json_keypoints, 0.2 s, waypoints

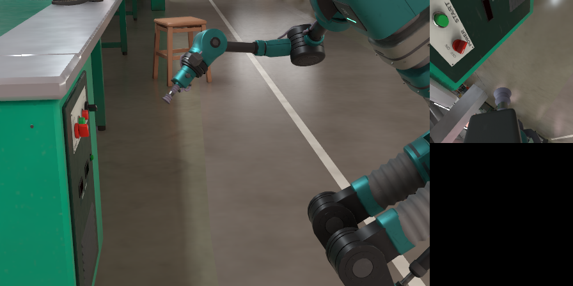R 511 -274 656, 63 34 -69, -73 -2 -68, 40. Camera 505 1368 1045, -7 -95 -29, -100 7 -2
{"arm": {"points": [434.9, -315.6, 739.0, 532.9, -273.7, 676.1, 488.8, -274.9, 635.4]}}

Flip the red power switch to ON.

{"arm": {"points": [477.1, -295.2, 737.5, 575.1, -253.1, 674.8, 535.5, -267.2, 632.1]}}
